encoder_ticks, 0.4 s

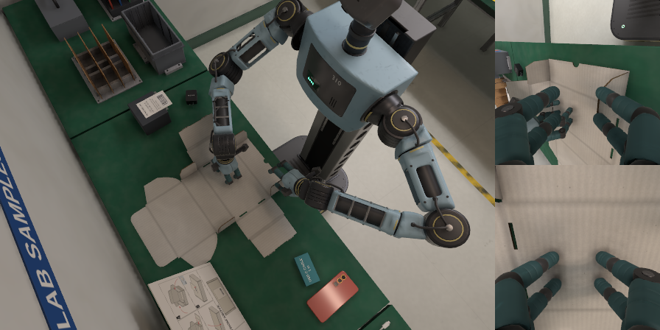R joints 52 17 -67 88 53 -97 -31, 456 -34 17, 0 0 -100, -5 100 0, 42, tips 19 -29 131, 19 29 131, -19 29 131, -19 -28 131. L joints 73 76 -97 134 -80 41 137, 331 104 103, 2 -68 -73, -4 73 -68, 41, tips 19 29 131, 19 -28 131, -19 -28 131, -19 28 131. Torso joints 684. Base. Camera 663 366 1102, -24 -32 -91, -83 56 2
2638,2239,1291,3052,2652,940,1691,42,19,-29,131,19,29,131,-19,29,131,-19,-28,131,2884,2916,948,3575,1137,2513,3606,41,19,29,131,19,-28,131,-19,-28,131,-19,28,131,684,0,0,2048

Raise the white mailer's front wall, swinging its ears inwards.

2633,2238,1286,3039,2647,950,1689,42,19,-28,131,19,30,132,-19,25,131,-19,-29,131,2769,3032,930,3601,1480,2416,3223,41,19,28,131,19,-29,131,-19,-28,131,-19,28,131,683,0,0,2048
